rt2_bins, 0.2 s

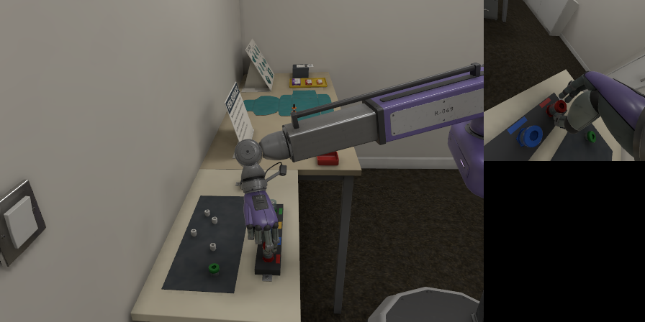R 602 334 66, 1 0 -100, -49 87 0, 32, tips 15 24 122, 24 70 123, 6 71 123, -8 31 78, -18 33 70. Base. Camera 423 1030 671, 28 -84 -46, -96 -29 -6

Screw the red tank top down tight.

0 127 128 129 127 127 209 168 128 128 128 128 128 128 128 128 128 128 128 128 128 128 128 128 128 128
